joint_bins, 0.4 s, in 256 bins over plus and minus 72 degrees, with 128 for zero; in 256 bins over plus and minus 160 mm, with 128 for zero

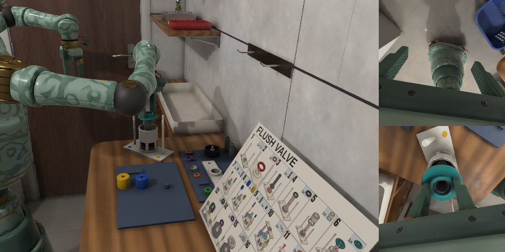R joints 87 56 -70 104 132 -127 -3, 479 -301 157, 0 0 -100, -100 -9 0, 39. L joints 122 38 -106 108 -104 100 -145, 456 162 201, 0 0 -100, 0 -100 0, 110. Torso joints 317. Base. Camera -232 -1150 594, 68 61 -40, 68 -73 3

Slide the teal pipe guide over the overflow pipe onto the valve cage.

125 128 129 128 125 130 126 76 128 128 128 128 128 128 128 255 128 128 128 128
